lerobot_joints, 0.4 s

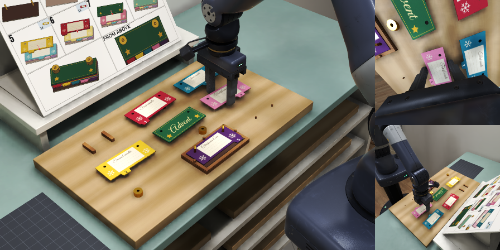R joints -6 45 89 -1 46 88, 517 44 47, 1 -1 -100, 99 13 0, 55. Torso joints 539. Camera -330 701 843, 64 -43 -64, -57 -82 -2
{"j1.pos": -5.7, "j2.pos": 44.7, "j3.pos": 88.9, "j4.pos": -0.6, "j5.pos": 46.1, "j6.pos": 88.4, "grip.pos": 50, "t1.pos": 538.8}

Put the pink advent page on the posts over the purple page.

{"j1.pos": -5.8, "j2.pos": 43.3, "j3.pos": 89.0, "j4.pos": -0.7, "j5.pos": 47.4, "j6.pos": 88.5, "grip.pos": 38, "t1.pos": 538.9}
